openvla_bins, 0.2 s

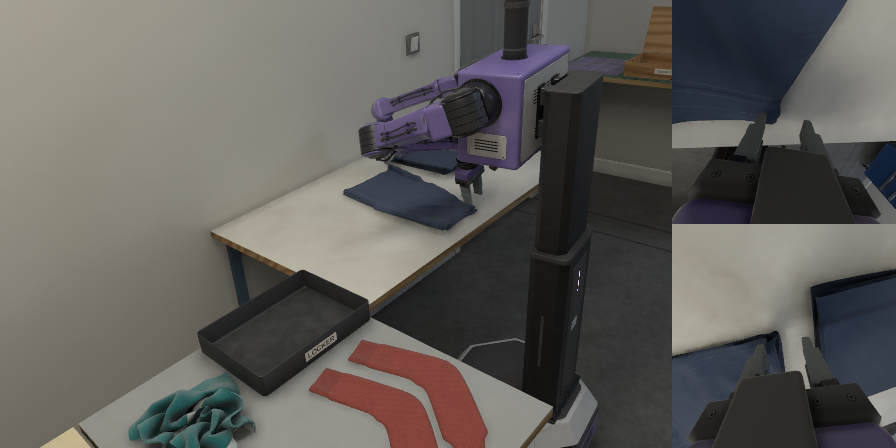R 219 -257 2269, 23 79 57, 68 -54 49, 50. L 450 -93 1920, 26 77 58, 67 -58 47, 50. Base. Camera 900, -10 -88 -46

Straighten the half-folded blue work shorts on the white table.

128 128 128 128 128 128 136 128 128 128 128 128 128 135 128 128 128
